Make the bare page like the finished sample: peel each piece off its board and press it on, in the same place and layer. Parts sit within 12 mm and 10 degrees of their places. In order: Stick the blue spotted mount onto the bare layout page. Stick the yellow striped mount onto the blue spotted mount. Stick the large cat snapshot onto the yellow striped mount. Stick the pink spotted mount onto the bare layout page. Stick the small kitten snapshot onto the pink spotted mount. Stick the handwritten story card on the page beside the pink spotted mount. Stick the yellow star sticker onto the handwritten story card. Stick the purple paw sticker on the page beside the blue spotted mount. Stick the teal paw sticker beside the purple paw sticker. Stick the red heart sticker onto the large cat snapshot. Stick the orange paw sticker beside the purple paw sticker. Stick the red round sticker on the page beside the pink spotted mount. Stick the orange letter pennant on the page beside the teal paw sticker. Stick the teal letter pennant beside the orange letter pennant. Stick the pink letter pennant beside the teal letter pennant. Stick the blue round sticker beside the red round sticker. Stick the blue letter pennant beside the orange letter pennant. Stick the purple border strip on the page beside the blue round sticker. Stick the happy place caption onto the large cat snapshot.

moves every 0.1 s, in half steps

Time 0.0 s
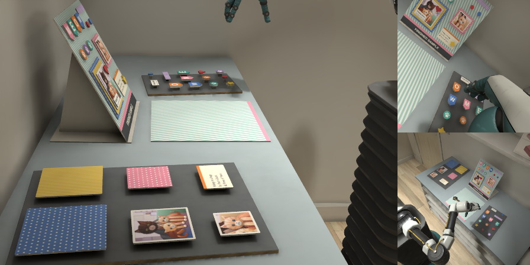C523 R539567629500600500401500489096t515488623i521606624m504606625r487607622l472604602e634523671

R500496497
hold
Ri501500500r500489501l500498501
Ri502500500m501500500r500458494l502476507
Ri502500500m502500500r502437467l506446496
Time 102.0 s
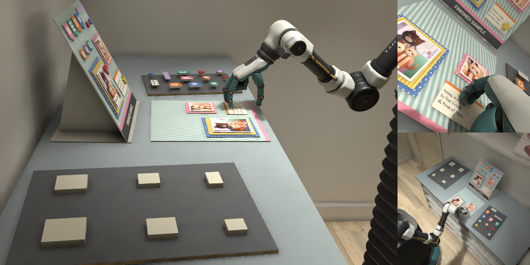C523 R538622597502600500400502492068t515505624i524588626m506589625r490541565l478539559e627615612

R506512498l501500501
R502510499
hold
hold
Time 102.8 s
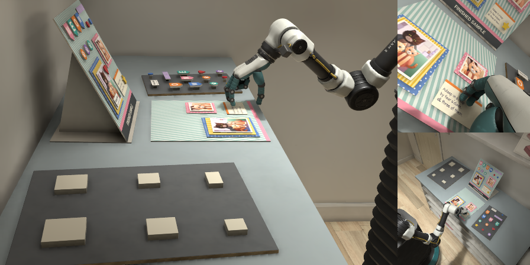C523 R538620598503600500400503492057t515510624i524583626m506582626r490541566l479539560e626614615

R491456563500494503500t500501500i500497500m500499500
R488466584500492503500t500504500i500498500m500498500r500500499l500500499
R485476594498494501500t500503500i500495500m500496500r500500501l500499500
R483480595498494501500
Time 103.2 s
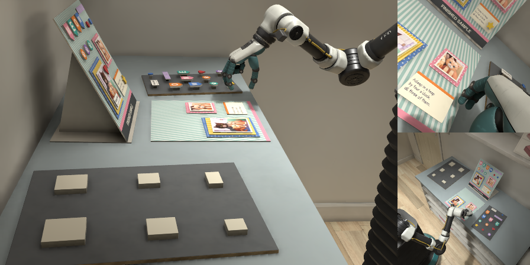C523 R535613614502600500401502487044t515517624i524577626m506576625r490540565l479539559e627600639

R485482594500492503500t500501500i500499500m500499500
R485484591500492503500t500506499i500497499m500497499r500500498l500501499
R486486585500494503500t500502500i500499500m500499500r499500500l500501500
R487488574501496502500t500503500i500497500m500498500r500500499l500500499
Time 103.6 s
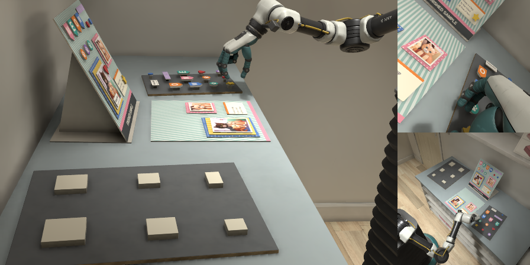C523 R531611634500600500402500482036t515521624i524573625m506573625r490540565l479539559e631580658

R491490553501496502500t500499500i500501500m500501500r500500501l500500501
R495492535t500499500i500501500
R500494516
R501496504500500500500
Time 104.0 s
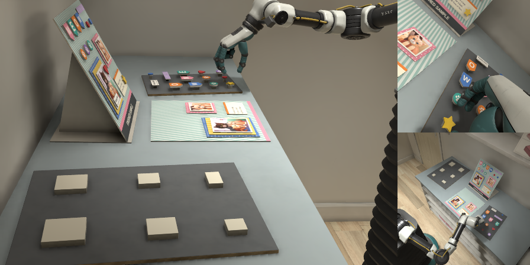C523 R529610642500600500402500480038t515521624i524573625m506574625r490540566l479539560e632572662

R502496499
hold
R503498498
R503508498
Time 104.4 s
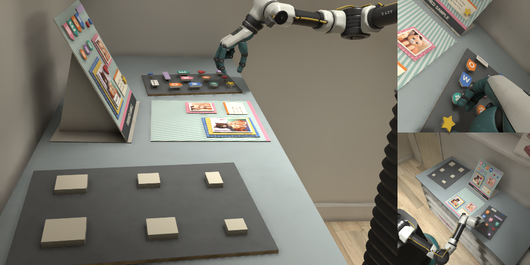C523 R529610642500600500402500480038t515520624i524573625m506574625r490540566l479539560e632573662

R502520499500498500500
R502534499
R502542499
R503540500t500504500i500498500m500498500r500500499l500500499
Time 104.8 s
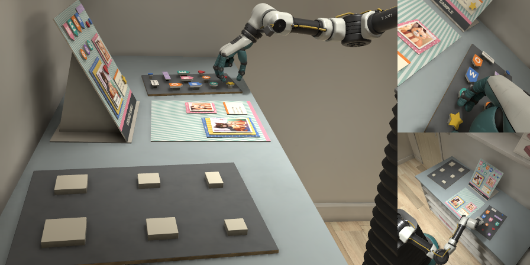C523 R529618642500600500402500479038t515521624i524573625m506574625r490540566l479539560e632578660

R503528500t500502500r500499500
R502512499t500504500i500498500r500500499
Rt500499500m500501500r500500501
Rt500499500m500499500
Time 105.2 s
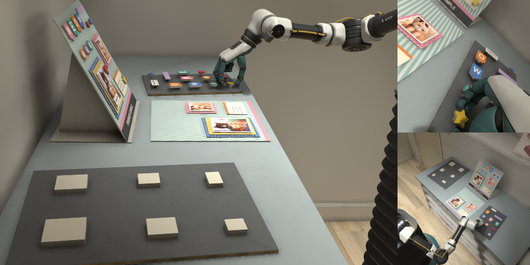C523 R529621642500600500402500479033t515523624i524571625m506572625r490540566l478539559e632581658

Rt500505500i500494500m500495500
Rt500511500i500488500m500489500
Rt500511500i500488500m500489500
Rt500504500i500494500m500495500r500500499
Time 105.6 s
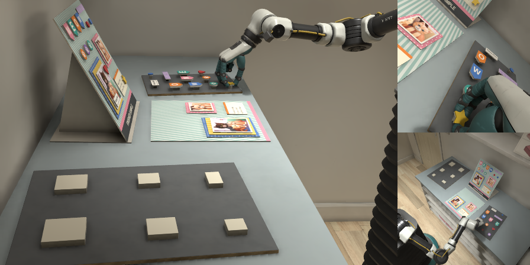C523 R529621642500600500402500479015t515532625i524561626m506562625r490540567l478539559e632581658

Rt500498500i500499499m500495500
Rt500503499i499496499m500499500
Rt501508498i499494499m500498499r500500497l501500498
Rt500506499i499495499
R504494499t500505499m500497499r500500497l501500497
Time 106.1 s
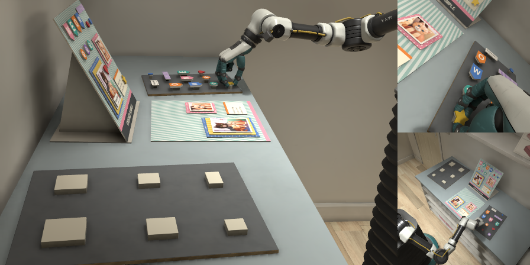C523 R529621642500600500402500479013t515533624i524560626m506561625r490540564l479539558e632581658

R504484499i499495498m500497499r500500497
R503470495r500500497l500500498
R503462478500502500500l500501498
R504458453500504500500
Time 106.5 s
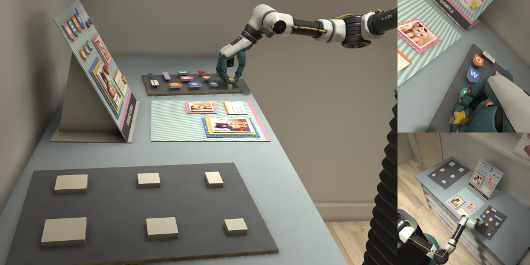C523 R529617641500600500402500480013t515532624i524559625m506560625r490540561l479540555e632579659

R506468427500506500500r500501498l500501499
R505478407500508500500
R506488398500510500500t501506498l500501499
R506492398500510500500t501507498r499501499
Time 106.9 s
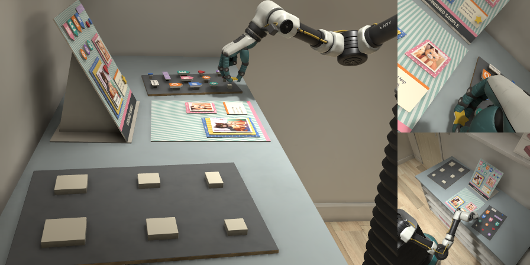C523 R530612623500600500401500485013t515532624i524559625m506560625r491541559l479541554e627593647

R506494408500508500500t501508498i499495499m500497499r499501499l500500499
R505496422500506500500r500501498l500500498
R505496442500504500500t501505499i499496499m500498499l500500499
R505496461502504499500r500501500
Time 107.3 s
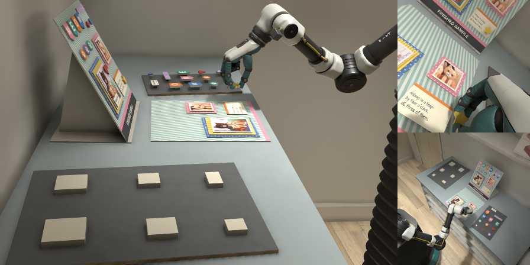C523 R531612607500600499400500490012t515532624i524559626m506560625r490542557l478541552e621606626

R504496479
Rr500500501l501500501
R502496499
hold
hold
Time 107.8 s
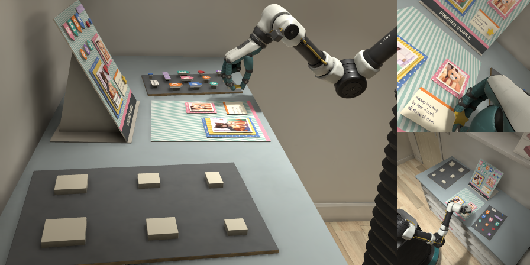C523 R531612605500600500400500491013t515532624i523559626m506560625r490542558l479541553e620608621

hold
R500508497
R499520498500502503500
R499536498
R500542497498502501500
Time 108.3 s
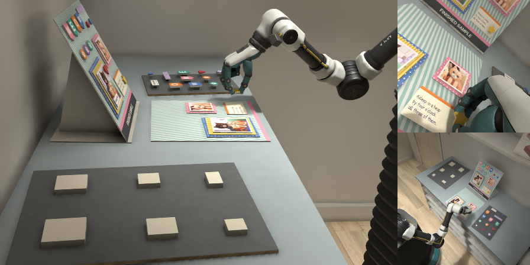C523 R531616605499600500400499492013t515532624i523559626m506560625r490542558l479541553e622610621

R502538499500502500500
R502528499t501505499i500497499m500499500
R502512499t500502500i500499500m500499500
Rt500499500i500501500m500501500
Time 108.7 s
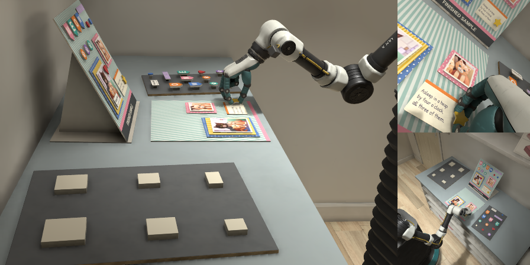C523 R530623604500600500400500493013t515531624i524559626m506560625r490542558l479541553e624612619

Rt500497500i499503500m500503500
R503496498t500496500i499504500m500504500
hold
Rt500499500i500504500m500502500r500500502l500499502
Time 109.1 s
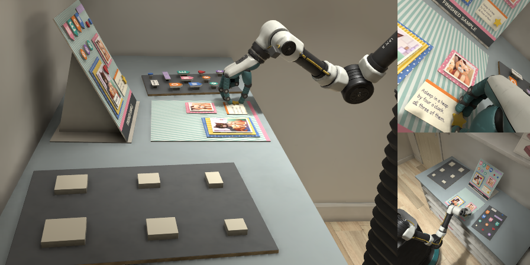C523 R531623604500600500400500493021t514528625i523563626m506564625r490542558l479541553e625612619

Rr500499505l500498503
R502494499t501499500i501503500m500503500
R499488498r500499504l501498503
R494482499r500499503
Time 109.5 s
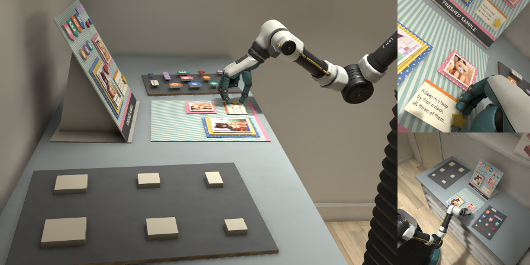C523 R530622604500600500400500493024t515527625i524567626m506567625r490541563l479539556e624612619

R484484500t500499500r500500502l500500502
R473490501r500500502
R474496500l500501501
R482500499l500500501
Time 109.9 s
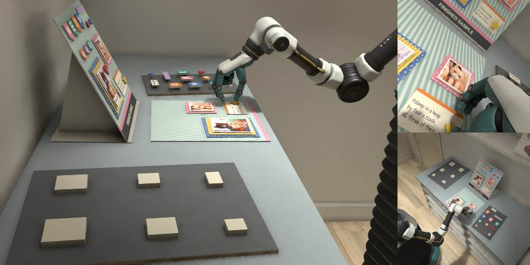C523 R526621605500600500400500493026t515526625i524567626m506567625r490541566l479539558e620610617

R492508499l500500501
R499512498
R503510500
hold
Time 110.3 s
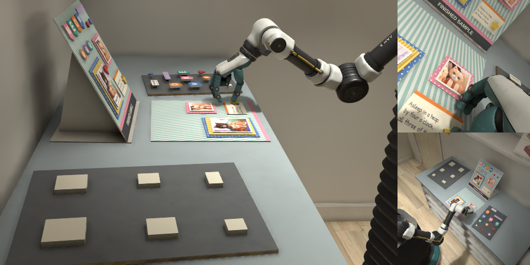C523 R524622605499600500400499493026t515526624i524567626m506567625r490541566l478539559e619610616

hold
hold
R502496499
R502482503t499495500i500506499m500506500
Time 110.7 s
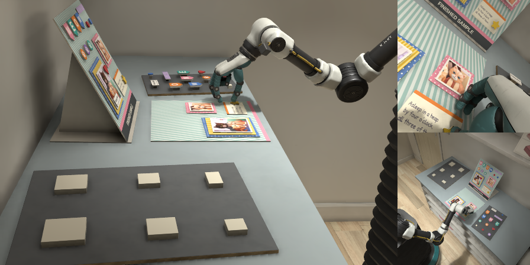C523 R524621605500600500400500493026t515526624i524567626m506567625r490541566l478539559e619610616

R502466522t499493500
R502458544500498503500t500495500
R502464573500496503500i500502500
R499476592500494500500
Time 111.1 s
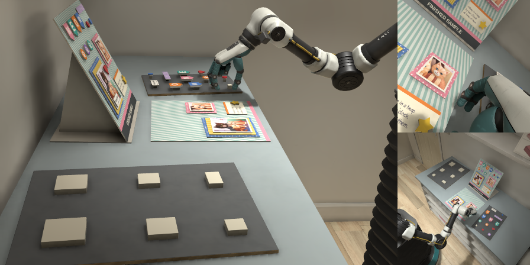C523 R524615616499600500400499491038t515520624i524573625m506573625r490541566l478539559e619604628

R498482601500494500500
R500484602500494500500
R500486602500494500500
R500488602500494500500
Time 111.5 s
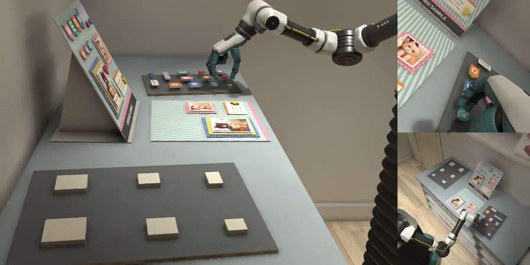C523 R523613638500600500401500486038t515520624i524573625m506573625r490541566l478539559e623590647

R500488602
R498488601501496502500
R498488601501494502500
R498488601500494500500
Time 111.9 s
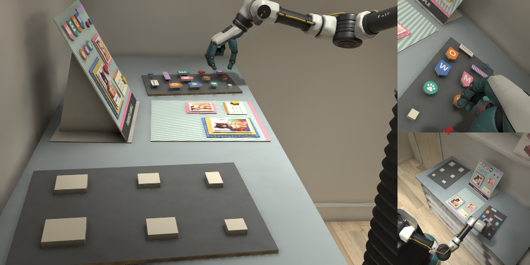C523 R522611660500600500402500483038t515520624i524573625m506573625r490541566l478539559e625578656

R500490590500494500500
R500492577
R502492554
R503494536501498502500
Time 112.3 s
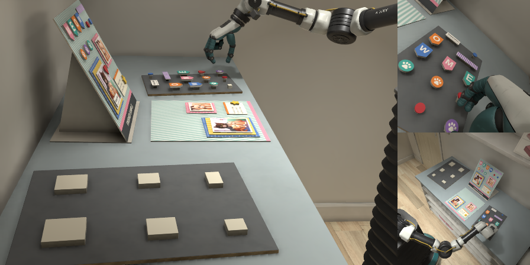C523 R521610675499600499402499480038t515520624i524573625m506573625r490541566l478539559e620574656

R502494516
hold
R503496498
hold
R504498499
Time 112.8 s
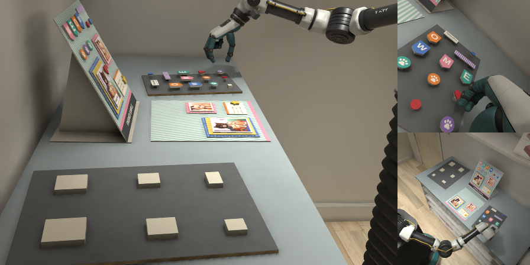C523 R521610677499600500402499480038t515520624i524573625m506573625r490541566l478539559e619573655

R504506499
R506518498500500497500
R506532498
R504540499t500501500
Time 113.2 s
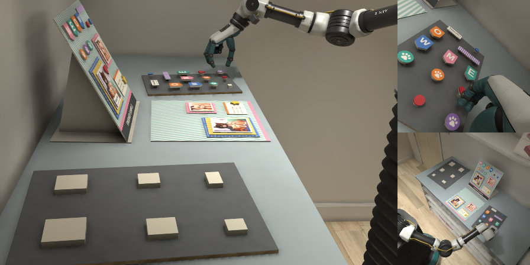C523 R522616677500600500402500480038t515520624i524573625m506573625r490541566l478539559e619575654

R504536499t500506499i500498500m500498499r500500499
R505526496t500502500m500498500r499500500
R504512499t500504500m500498500r500500499
Rt500499500i500501500m500501500r500499500
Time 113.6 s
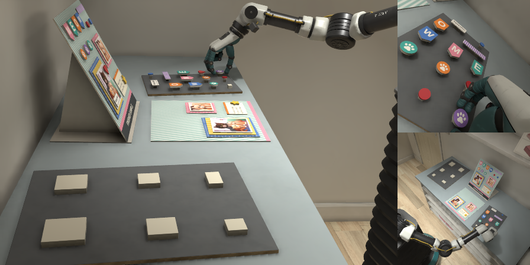C523 R522621677500600500402500480032t515524624i524571625m506571625r490540566l478539559e619577653

Ri500500501m500500501
Rt500504500i500495500m500495500
Rt500504500i500492500m500495500
Rm500494500r500501500
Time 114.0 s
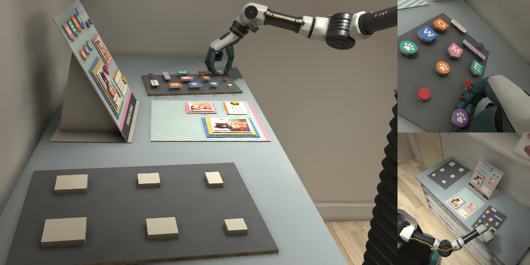C523 R522621677500600500402500480025t515527624i524567626m506567625r490540566l478539559e619577653

Rt500504500i500495500m500495500
Ri499500500
Rt500501499i499497499m500499499
Rt500505498i499495498m500497498r500500498l501501499
Ri500495499r500500497l501500497
R503492498m500498499l501500497
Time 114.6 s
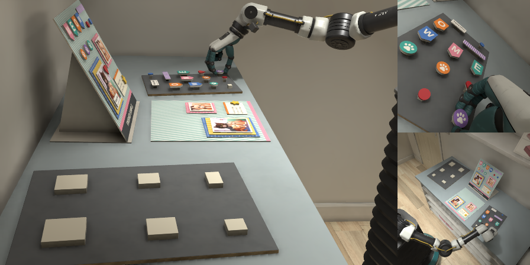C523 R522621677500600500402500480022t515528624i524565625m506565625r490540564l479539558e619578653

R505480496r500500497
R502466493i499497499r500500497l500500498
R499460473
R492460445500502500500
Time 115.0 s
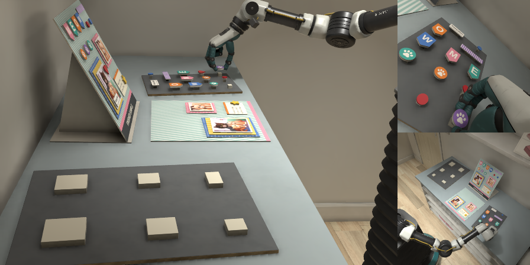C523 R521616675500600500402500480022t515527624i524565625m506565625r490540561l479539555e619576654

R487472416t501505499r500501498l500501499
R483482398500502500500
R482490394500504500500
R481492392i500496499r499501499l500501499
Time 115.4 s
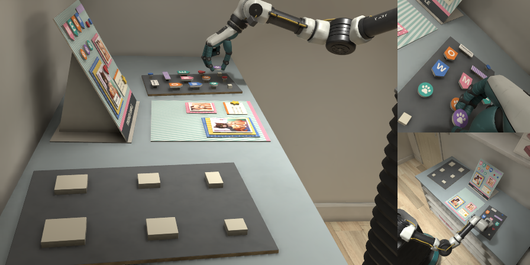C523 R518613658500600500402500481022t515527624i524565625m506565625r490541559l479540554e618583649

R481496392500502500500t501506499m500498499r499501498l500501498
R480496391500502500500
R481496392500504500500t501505499i499497499m500499500
R481496392
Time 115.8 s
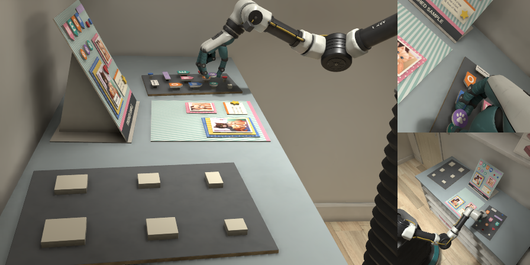C523 R513613633501600500401501484022t515527624i524565625m506565625r490542557l478541552e611592635

R481496392500502500500r500500501l501500501
R481496392500504500500
R481498392
R481498392500502500500
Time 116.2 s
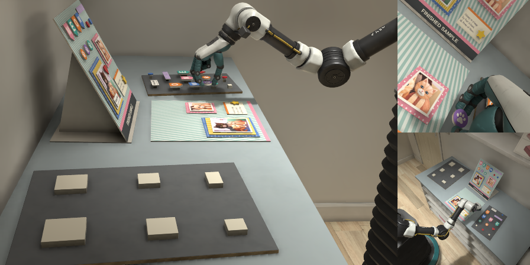C523 R509613611501600500401501486023t515528624i524565625m506565625r490542558l479541553e604599614

R481496392501502502500
R481496392501504502500
R481498392
R481498392500502500500
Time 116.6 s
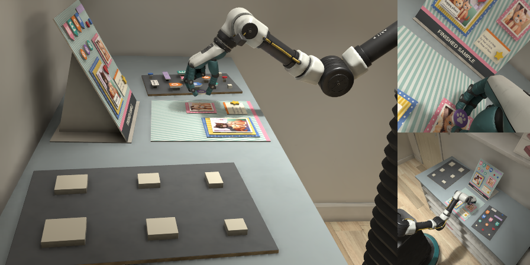C523 R504613588500600500401500488023t515528624i524565625m506565625r490542558l479541553e600599593

R482496394500504500500
R481496392
R483496404
R485496417501502502500
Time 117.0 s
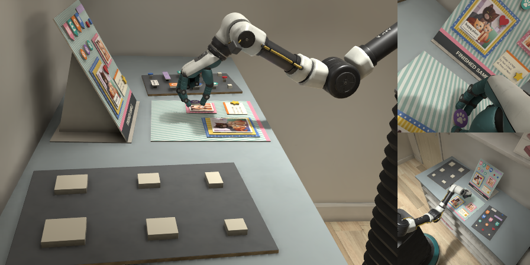C523 R500613567501600500400501490023t515528624i524565625m506565625r490542558l479541553e597594575

R490496436
R495496455500502500500
R498498478
R499496493
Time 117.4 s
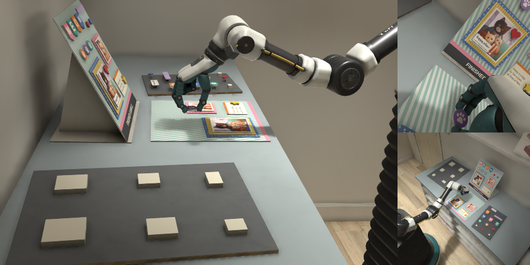C523 R498613557501600501400501491023t515528624i524565625m506565625r490542558l479541553e597590568

R502498499498500501500
hold
hold
R504506499
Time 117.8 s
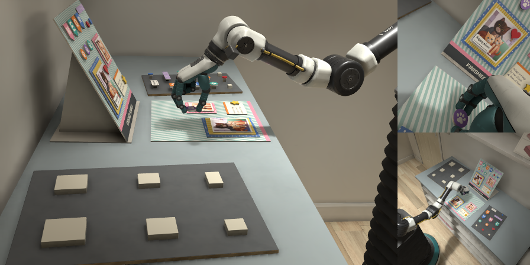C523 R498613557500600500400500491023t515528624i524565625m506565625r490542558l479541553e597590568

R503518500
R503534500
R503540500
R503538500
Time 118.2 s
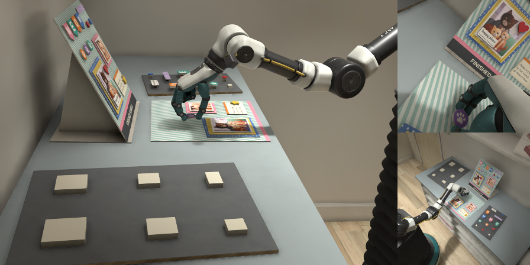C523 R498620557501600500400500491023t515528624i524565625m506565625r490542558l479541553e598593569

R503524500t500503500i500497500
R502510499t500501500i500499500m500499500
Rt500499500i500501500m500501500
Rt500498500i500503500m500503500
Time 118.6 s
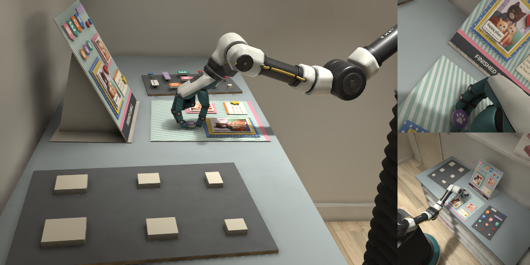C523 R498624557500600500400500491024t515526624i524566626m506565625r490542558l479541553e599594569

hold
hold
Rt500497500i500503500m500504500r500500502l500499502
R502488499m500504500l500500503
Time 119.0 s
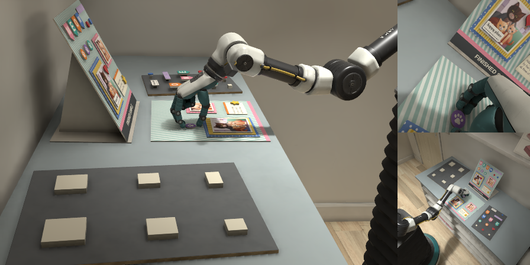C523 R498624557500600500400500491028t515525624i524568626m506568625r490542559l479541553e599594569

R494482499l500500503
R482482499i500501500r500500502l500500503
R469488499
R470496498r500500502
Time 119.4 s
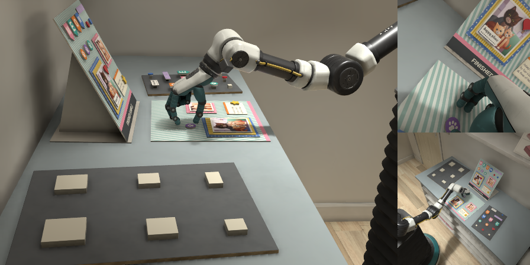C523 R494621557500600500400500491034t515523624i524571626m506571625r490542562l478540557e595589569

R479502499r500500502
R492508499r500500502l500499501
R499510498
R504508499r500499501
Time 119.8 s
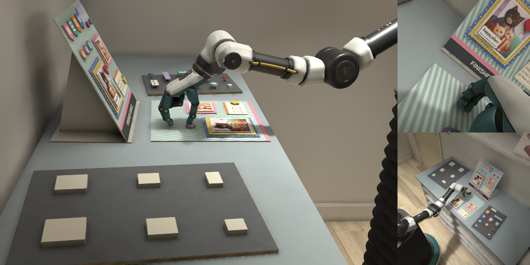C523 R491623557500600500400500491034t515522624i524571626m506571625r490542564l478540559e593586569

R504508499r500499501l501500501
hold
Rt500499501r500499501l501500501
R504506499
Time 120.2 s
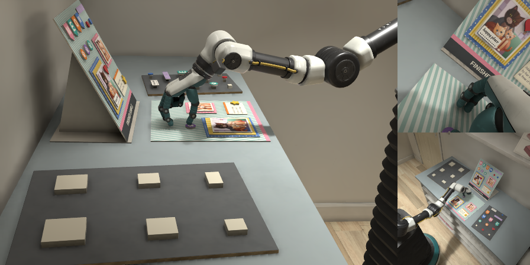C523 R491623557500600500400500491034t515522624i524571626m506571625r490540565l479539560e593585569

R504494499
R505478503t500497500i500502500m500502500
R510462523
R519456546t500498500
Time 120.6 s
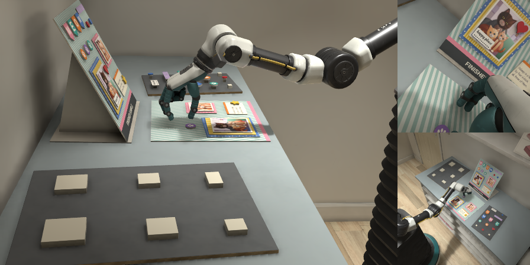C523 R492618560500600500400500492038t515520624i524573626m507573625r490540566l479539560e593586570

R527464573501498502500
R532474592500496500500t500501500
R534482601500494500500t500501500
R534486604500494500500
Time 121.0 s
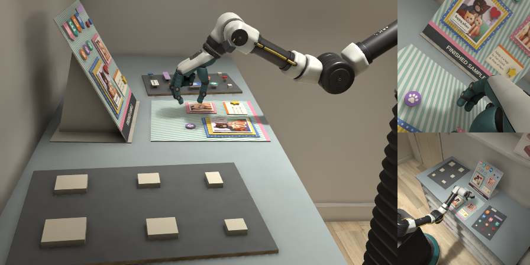C523 R498614580499600500401499488038t515520625i524573626m507573625r490540566l479539560e596593582

R532488602
R533488599500496500500
R534488601502496499500
R534490601502496499500
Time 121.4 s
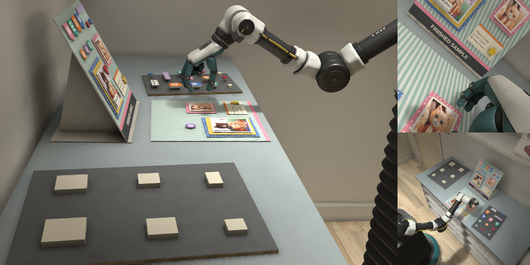C523 R504612601500600501401500486038t515520625i524573626m507573625r490540566l479539560e599597601

R532490602499496498500
R532490602499496498500
R533488599500496500500
R533490596500496500500
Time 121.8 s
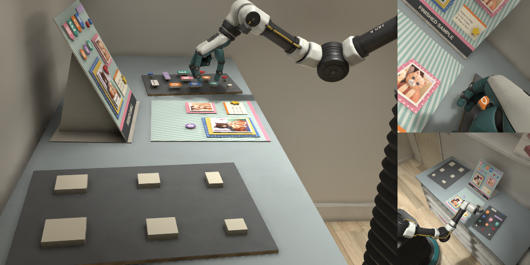C523 R511611623500600500402500483038t515520625i524573626m507573625r490540566l479539560e606596623

R531490590500496500500
R527490578500496500500
R520492558
R515494539
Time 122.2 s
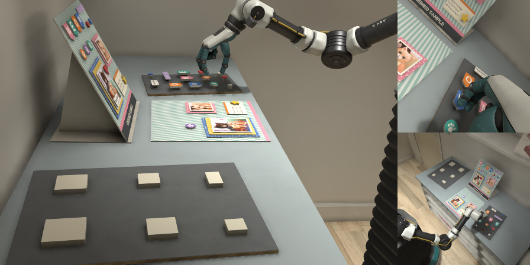C523 R515610638500600500402500480038t515520625i524573626m506573625r490540566l479539560e613590639

R508496519
hold
hold
R503496498
hold
